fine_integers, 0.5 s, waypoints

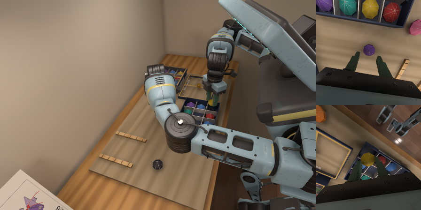R 372 -117 86, 1 0 -100, -72 69 -1, 38. L 589 1 69, 0 0 -100, 8 100 0, 49. Base. Camera 290 623 693, 34 -68 -65, -92 -38 -9
37168,-11666,8602,-12231,28830,-23,3785,58922,145,6926,1212,31383,-50,4884,0,0,0

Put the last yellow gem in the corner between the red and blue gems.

36907,-11557,5802,-12233,28840,-25,3609,58661,254,3926,1209,31390,-45,4884,44,11,0
